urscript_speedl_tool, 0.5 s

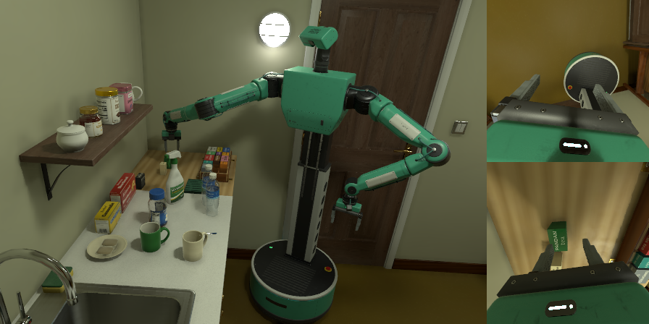R -388 791 1908, 1 100 -1, 98 -1 18, 59. L 552 922 1395, 0 100 0, -88 0 48, 110. Base. Camera 1804, 2 41 91, 100 -6 0

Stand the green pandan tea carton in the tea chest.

speedl(in_tool([-0.002, -0.039, 0.027, 0.01, 0.02, 0.18]), a=5) # right
rq_move(118) # right
speedl(in_tool([0.000, 0.000, 0.000, 0.00, 0.00, 0.00]), a=5) # left
rq_move(0) # left
set_base([0.000, 0.000, 0.000])
